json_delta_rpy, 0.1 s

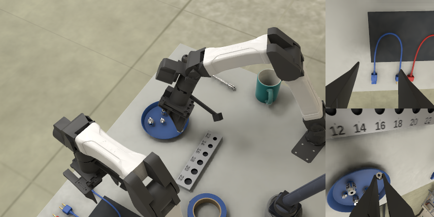R 397 -29 60, 14 41 -90, -32 88 35, 13. L 398 298 119, -2 3 -100, 8 100 3, 75. Camera -162 613 1282, 43 -43 -80, -76 -65 -6

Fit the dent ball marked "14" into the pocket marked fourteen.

{"right": {"position": {"x": -8.5, "y": -3.1, "z": 0.9}, "rotation": {"roll": 0.0, "pitch": 4.7, "yaw": -3.2}, "grip": 0.14}}
